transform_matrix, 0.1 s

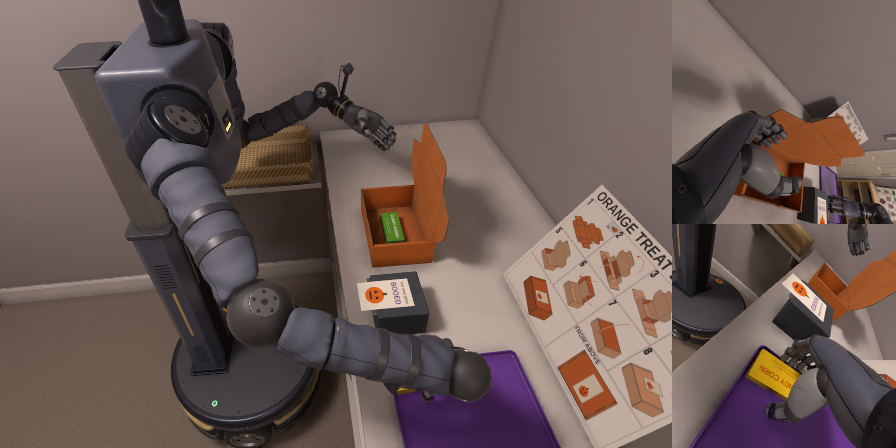R 484 -451 829, 0 0 -100, -8 100 0, 66, tips 15 6 125, 21 87 125, 4 87 125, -12 88 122, -27 88 109. L 489 146 1019, 21 -97 -11, -88 -24 42, 60, tips 15 -9 124, 21 -84 125, 4 -84 125, -12 -85 122, -28 -87 110. Base. Camera 316 -847 1602, 3 74 -67, 100 -7 -3
right matrix: -0.996 -0.084 -0.001 0.484 -0.084 0.996 -0.001 -0.451 0.002 -0.001 -1.000 0.829; gripper: 0.066; thumb: 0.015 0.006 0.125; index: 0.021 0.087 0.125; middle: 0.004 0.087 0.125; ring: -0.012 0.088 0.122; little: -0.027 0.088 0.109
left matrix: 0.431 -0.877 0.211 0.489 -0.008 -0.238 -0.971 0.146 0.902 0.417 -0.109 1.019; gripper: 0.060; thumb: 0.015 -0.009 0.124; index: 0.021 -0.084 0.125; middle: 0.004 -0.084 0.125; ring: -0.012 -0.085 0.122; little: -0.028 -0.087 0.110
base: 0.000 0.000 0.000

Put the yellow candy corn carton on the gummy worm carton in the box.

right matrix: -0.996 -0.084 -0.001 0.486 -0.084 0.996 -0.001 -0.461 0.001 -0.001 -1.000 0.827; gripper: 0.067; little: -0.028 0.090 0.109
left matrix: 0.432 -0.877 0.211 0.489 -0.008 -0.238 -0.971 0.146 0.902 0.418 -0.110 1.019; gripper: 0.059; thumb: 0.015 -0.010 0.124
